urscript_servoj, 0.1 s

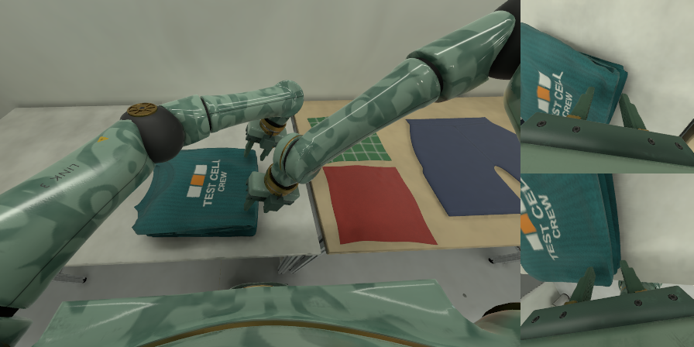R joints 115 18 -128 126 89 -38 118, 329 -5 101, -1 37 -93, 0 -93 -37, 46. L joints 88 -10 -95 53 120 -127 -71, 514 -5 101, 1 37 -93, 1 -93 -37, 46. Torso joints 353. Base. Head -3 54. Camera 134 -3 529, 58 -3 -81, -5 -100 0
servoj([2.0149, 0.3116, -2.2322, 2.1954, 1.5520, -0.6630, 2.0644]) # right
rq_move(149) # right
servoj([1.5300, -0.1745, -1.6523, 0.9183, 2.0973, -2.2225, -1.2477]) # left
rq_move(148) # left
set_torso([0.353])
set_base([0.000, 0.000, 0.0000])
set_head([-0.0512, 0.9512])

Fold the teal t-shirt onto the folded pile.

servoj([2.0932, 0.2866, -2.2187, 2.2041, 1.6877, -0.7053, 2.0305]) # right
rq_move(140) # right
servoj([1.5624, -0.1352, -1.6190, 0.9836, 2.1335, -2.2207, -1.2302]) # left
rq_move(139) # left
set_base([0.000, 0.000, 0.0001])
